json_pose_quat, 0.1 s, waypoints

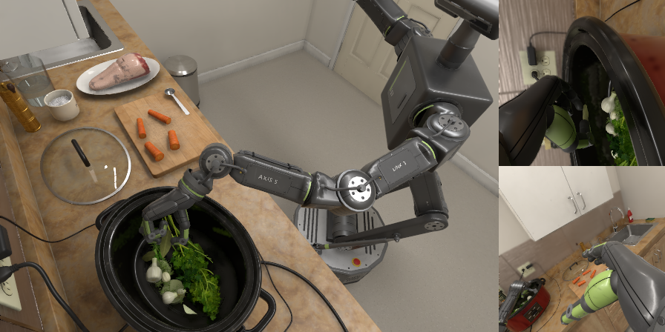R 323 -91 1409, 32 85 -41, 95 -25 21, 96, tips 15 -12 123, 21 106 124, 4 106 125, -13 107 122, -28 104 102. L 646 601 1082, -11 69 -72, -99 -16 0, 12, tips 17 -25 106, 18 -59 108, 6 -44 68, -10 -41 60, -21 -40 54. Camera 461 821 1705, 6 -61 -79, -98 -18 7
{"right": {"position": [0.323, -0.091, 1.409], "rotation": [0.256, -0.631, -0.556, -0.478], "gripper": 0.096, "thumb": [0.015, -0.012, 0.123], "index": [0.021, 0.106, 0.124], "middle": [0.004, 0.106, 0.125], "ring": [-0.013, 0.107, 0.122], "little": [-0.028, 0.104, 0.102]}, "left": {"position": [0.646, 0.601, 1.082], "rotation": [0.245, -0.704, 0.602, 0.286], "gripper": 0.012, "thumb": [0.017, -0.025, 0.106], "index": [0.018, -0.059, 0.108], "middle": [0.006, -0.044, 0.068], "ring": [-0.010, -0.041, 0.060], "little": [-0.021, -0.040, 0.054]}}

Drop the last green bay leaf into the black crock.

{"right": {"rotation": [0.256, -0.630, -0.555, -0.478]}, "left": {"position": [0.640, 0.612, 1.069], "rotation": [0.242, -0.705, 0.600, 0.290], "gripper": 0.009, "thumb": [0.017, -0.026, 0.105], "index": [0.019, -0.056, 0.106], "little": [-0.020, -0.039, 0.055]}}
